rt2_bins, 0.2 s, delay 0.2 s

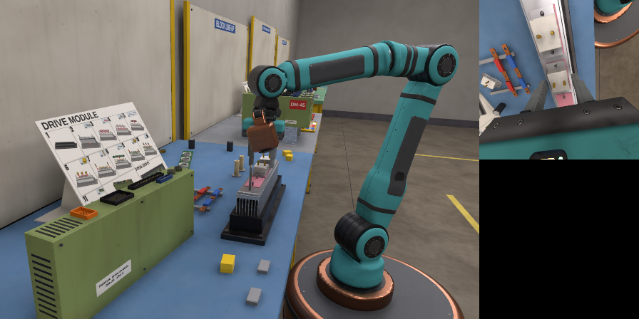R 395 186 147, 0 0 -100, -100 7 0, 48. Camera 297 1130 433, 16 -95 -28, -98 -18 4

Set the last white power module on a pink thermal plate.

0 160 126 134 128 128 141 124
